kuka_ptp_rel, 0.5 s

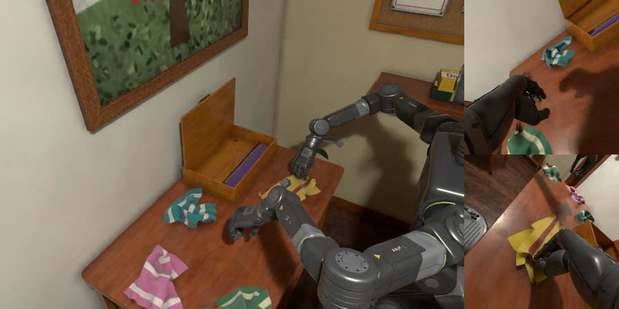R joints 89 52 -106 95 117 -44 -55, 469 -179 23, 1 1 -100, 16 99 1, 0, tips 14 36 124, 23 46 124, 3 46 124, -13 47 122, -28 49 109. L joints 118 57 -123 112 61 -57 72, 520 271 132, 0 0 -100, -100 -9 0, 21, tips 15 -29 124, 21 -65 125, 4 -65 125, -13 -65 121, -27 -67 110. Torso joints 262. Camera 237 894 982, 37 -69 -62, -88 -47 0

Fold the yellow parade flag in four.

R: PTP_REL {A1 -1.95, A2 4.93, A3 2.79, A4 -3.13, A5 3.64, A6 -5.50, A7 -9.04}
L: PTP_REL {A1 -0.05, A2 -0.02, A3 -0.01, A4 -0.02, A5 -0.04, A6 0.02, A7 0.03}
L: GRIP(21.0)
